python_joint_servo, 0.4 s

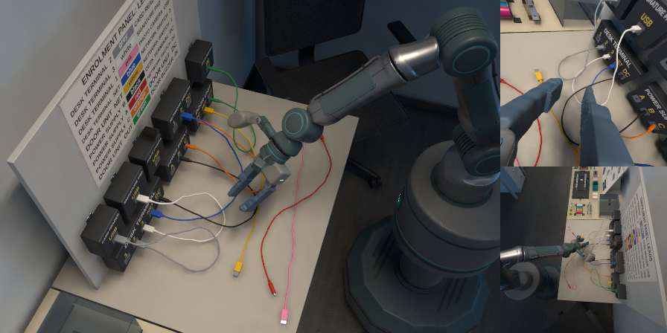R joints -37 20 112 72 15 86, 513 440 143, 39 60 -70, 88 -45 11, 36. Torso joints 23. Base. Camera 117 1003 1254, 30 -48 -82, -86 -52 -1
arm.servo_j([-0.648, 0.347, 1.950, 1.259, 0.253, 1.497])
arm.gripper.move(0.036)
torso.move(0.023)
base.move(0.000, 0.000, 0.000)

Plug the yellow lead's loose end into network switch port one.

arm.servo_j([-0.632, 0.412, 1.905, 1.391, 0.520, 1.203])
